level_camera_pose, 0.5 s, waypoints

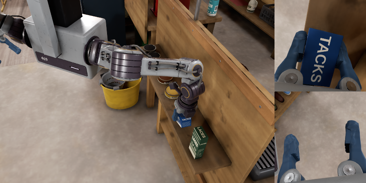R -455 469 687, 60 72 -35, -41 -11 -91, 72. L 170 688 598, -5 98 19, 97 0 26, 39. Base. Camera 738, 0 68 73, 100 0 0
R386617422560572465459489409072 L543672400495598519597500526039 B500500500

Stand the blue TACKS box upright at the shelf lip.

L542677400487587548597500526031
